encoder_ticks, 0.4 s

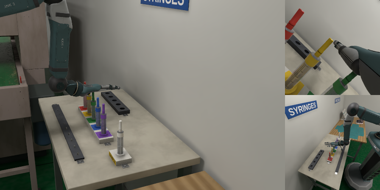R joints 10 64 122 -71 0, 572 -76 89, 46 -8 -88, 87 -16 47, 28, tips 56 104 74, 27 140 101, 4 153 102. Torso joints 799. Base. Camera -145 -1120 597, 64 69 -34, 74 -67 3
2163,2779,3436,1237,2051,28,56,104,74,27,140,101,4,153,102,799,0,0,2048

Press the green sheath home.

2162,2809,3414,1229,2052,28,57,104,74,27,144,96,4,153,102,798,0,0,2048
